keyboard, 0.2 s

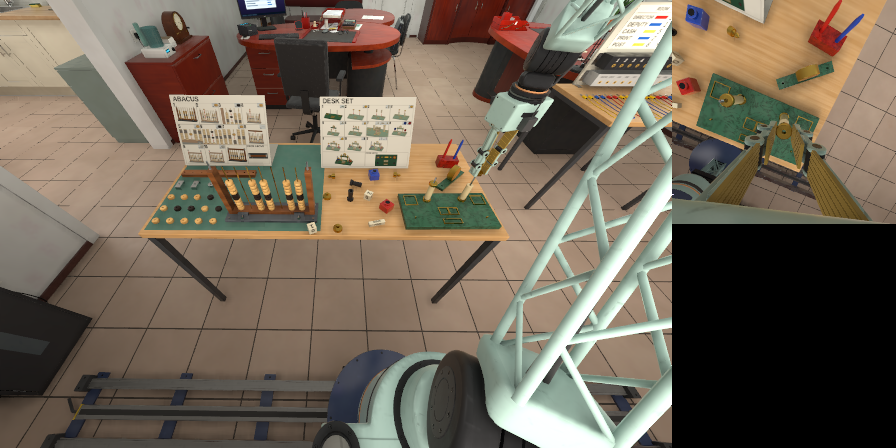R 516 503 651, 0 100 0, 96 0 27, 30. Base. Camera 1447, 0 79 62, 100 0 0

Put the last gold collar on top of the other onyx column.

> f9 x9
